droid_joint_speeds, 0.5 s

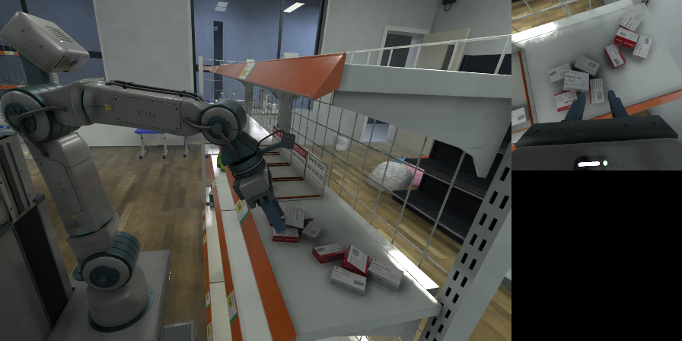R joints 1 -14 -19 108 -1 55 -8, 442 -158 1002, 49 -11 -86, -23 -97 0, 42. Torso joints 258. Base. Camera 290 -560 1280, 22 90 -38, 98 -21 5

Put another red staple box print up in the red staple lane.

[0.00, 0.01, -0.01, 0.09, 0.02, -0.09, -0.01, 0.62, 0.000, 0.000, 0.000, 0.000]
